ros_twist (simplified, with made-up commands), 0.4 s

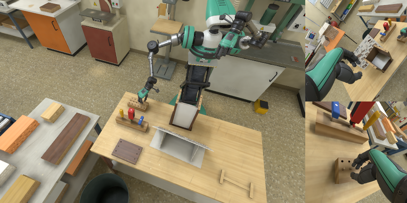R 473 -521 90, -1 0 -100, 69 -72 -1, 15, tips 15 32 125, 24 62 125, 6 62 125, -10 41 66, -22 39 59. L 472 -44 644, -1 6 -100, -83 56 4, 22, tips 15 -28 124, 24 -66 126, 7 -65 125, -10 -40 66, -21 -39 59. Base. Camera 1305 -361 1209, -60 -6 -80, -13 99 3

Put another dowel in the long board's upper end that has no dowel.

right_twist: {linear: {x: 0.015, y: -0.017, z: -0.040}, angular: {x: 0.01, y: -0.02, z: 0.00}}
right_gripper: {position: 0.015}
right_thumb: {thumb_x: 0.000, thumb_y: 0.000, thumb_z: 0.000}
right_index: {index_x: 0.000, index_y: 0.000, index_z: 0.000}
right_middle: {middle_x: 0.000, middle_y: 0.000, middle_z: 0.000}
right_ring: {ring_x: 0.000, ring_y: 0.000, ring_z: 0.000}
right_little: {little_x: 0.000, little_y: 0.000, little_z: 0.000}
left_twist: {linear: {x: 0.000, y: 0.000, z: 0.000}, angular: {x: 0.00, y: 0.00, z: 0.00}}
left_gripper: {position: 0.022}
left_thumb: {thumb_x: 0.000, thumb_y: 0.000, thumb_z: 0.000}
left_index: {index_x: 0.000, index_y: 0.000, index_z: 0.000}
left_middle: {middle_x: 0.000, middle_y: 0.000, middle_z: 0.000}
left_ring: {ring_x: 0.000, ring_y: 0.000, ring_z: 0.000}
left_little: {little_x: 0.000, little_y: 0.000, little_z: 0.000}
cmd_vel: {linear: {x: 0.000, y: 0.000}, angular: {z: 0.000}}
